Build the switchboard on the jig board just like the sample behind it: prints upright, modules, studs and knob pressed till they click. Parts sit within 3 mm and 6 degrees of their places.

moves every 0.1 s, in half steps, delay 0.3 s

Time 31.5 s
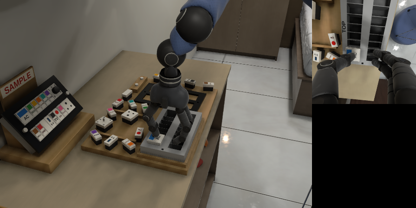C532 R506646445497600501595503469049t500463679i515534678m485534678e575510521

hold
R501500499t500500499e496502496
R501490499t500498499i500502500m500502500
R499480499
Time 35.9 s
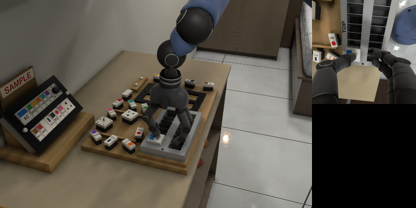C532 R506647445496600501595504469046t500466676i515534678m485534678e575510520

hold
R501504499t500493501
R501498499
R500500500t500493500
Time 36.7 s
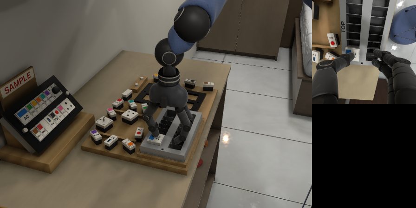C532 R506646445499600500595501469051t500461678i515534678m485534678e575510521

R500542500t500497501
R501544499t500496502
Rt500495504
R506532497
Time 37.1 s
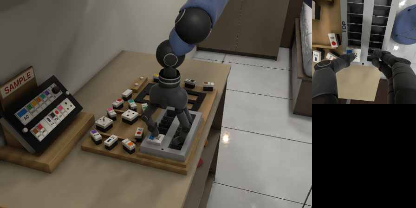C532 R505647446496600501595504469048t500464674i515534678m485534678e574510521

R509524497t500494505
R509514497t500494505e489514503
R509508497t500494505
R506506497t500495504
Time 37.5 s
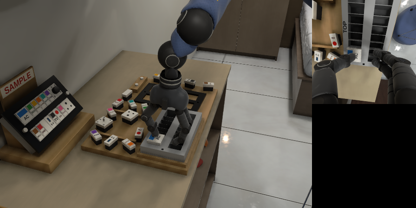C532 R505647446494600501595506469047t500465675i515534678m485534678e574510520

R504506499
Rt500497501
hold
Rt500498500
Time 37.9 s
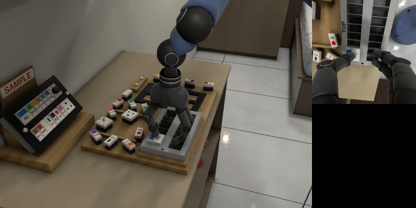C532 R506646445497600501595503469050t500462679i515534678m485534678e575509520

hold
Rt500499500
R503502497
R503498497t500500499
R501500499t500501499
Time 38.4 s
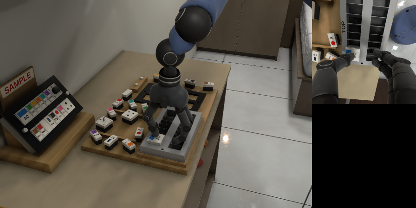C532 R506646445498600500595502469050t500462678i515534678m485534678e575509521

R501506499
R501516499t500502499
R501530499
R500540500t500502500
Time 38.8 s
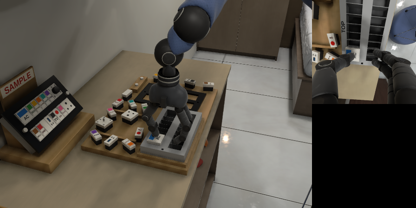C532 R506646445499600500595501469050t500462677i515534678m485534678e575510521

R501548499
R504548499t500500503
R506546497t500498504
R507536499t500497505
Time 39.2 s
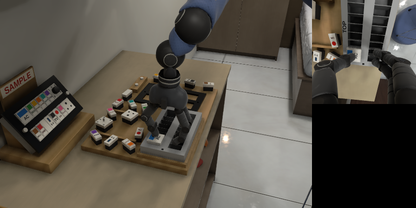C532 R505648446495600501595505469046t500466674i515534678m485534678e574510521

R509526497
R510516496t500496505e487514504
R510508496t500496504
R509506497
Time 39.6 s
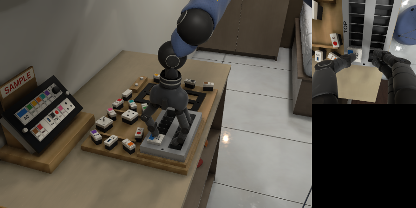C532 R505647446494600501595506469045t500466675i515534678m485534678e574510520

R506506497
R506508497
hold
hold
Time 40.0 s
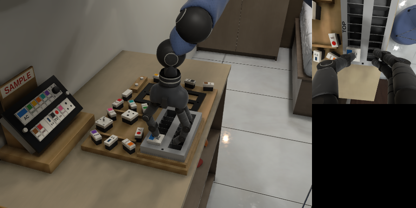C532 R506646445497600501595503469048t500463678i515534678m485534678e575509520

hold
R503500497t500501500
R503490497t500499499i500502500m500502500
R500482500
R496474501
